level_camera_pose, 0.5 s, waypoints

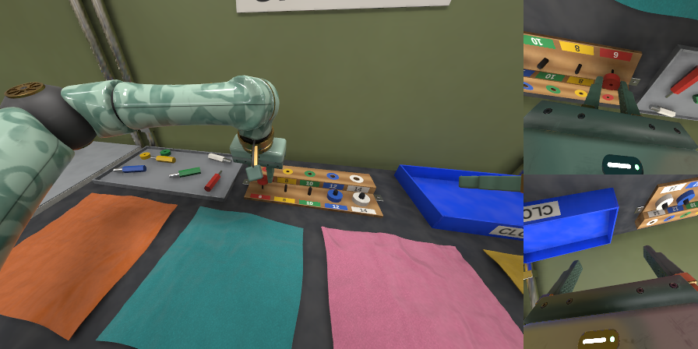R 409 187 232, -7 58 81, -100 -8 -3, 110. L 3 268 365, 10 94 33, -96 0 27, 29. Base. Head 20 36. Camera 317, 0 58 81, 100 0 0
R602547308493558581400492497110 L501567341510594533404500527029 B500500500 E500500

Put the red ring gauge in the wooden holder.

L501572341510594533404500527000
